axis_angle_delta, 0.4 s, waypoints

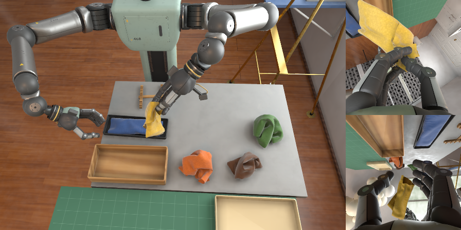R 609 -164 1002, -1 76 -65, -100 -1 0, 40, tips 0 -30 145, 23 28 147, 0 28 147, -23 27 147. L 635 103 1199, 39 -65 -65, 86 0 51, 0, tips 0 4 144, 23 8 143, 0 -13 149, -23 4 143. Base. Camera 1097 191 1870, -54 -6 -84, -5 100 -4

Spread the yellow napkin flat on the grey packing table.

right position: -0.1 0.2 0.0; rotation: 0.97 0.24 -0.09 0.8; gripper: 4.0; thumb: 0.0 0.0 0.0; index: 0.0 -0.1 0.0; ring: 0.0 -0.1 0.0
left position: -0.1 0.3 0.5; rotation: -0.74 0.18 -0.65 1.1; thumb: 0.0 -1.4 -0.8; index: 0.0 0.0 0.0; middle: 0.0 1.6 -0.6
base: 0.0 0.0 0.0
